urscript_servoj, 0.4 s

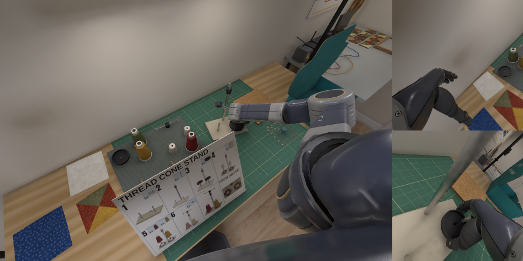R joints 55 71 -125 68 36 -55 110, 519 -443 27, 1 0 -100, 50 -87 0, 73, tips 15 4 124, 24 92 125, 6 91 125, -10 43 56, -22 42 51. L joints 80 70 -55 109 68 -93 14, 443 380 371, 0 0 -100, -100 0 0, 96, tips 15 12 123, 21 -106 124, 4 -106 125, -13 -107 122, -28 -104 102. Torso joints 744. Base. Head -23 54. Camera 100 -28 735, 54 -23 -81, -39 -92 0
servoj([0.9625, 1.2452, -2.1779, 1.1825, 0.6365, -0.9552, 1.9222]) # right
rq_move(62) # right
set_thumb([0.015, 0.004, 0.124]) # right
set_index([0.024, 0.092, 0.125]) # right
set_middle([0.006, 0.091, 0.125]) # right
set_ring([-0.010, 0.043, 0.056]) # right
set_little([-0.022, 0.042, 0.051]) # right
servoj([1.3930, 1.2143, -0.9561, 1.8947, 1.1798, -1.6222, 0.2462]) # left
rq_move(0) # left
set_thumb([0.015, 0.012, 0.123]) # left
set_index([0.021, -0.106, 0.124]) # left
set_middle([0.004, -0.106, 0.125]) # left
set_ring([-0.013, -0.107, 0.122]) # left
set_little([-0.028, -0.104, 0.102]) # left
set_torso([0.744])
set_base([0.000, 0.000, 0.0000])
set_head([-0.3990, 0.9482])

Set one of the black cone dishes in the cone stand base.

servoj([0.9624, 1.2450, -2.1777, 1.1816, 0.6380, -0.9537, 1.9212]) # right
rq_move(38) # right
set_thumb([0.015, -0.001, 0.124]) # right
set_index([0.024, 0.098, 0.125]) # right
set_middle([0.006, 0.097, 0.125]) # right
set_ring([-0.010, 0.043, 0.055]) # right
set_head([-0.3964, 0.9468])
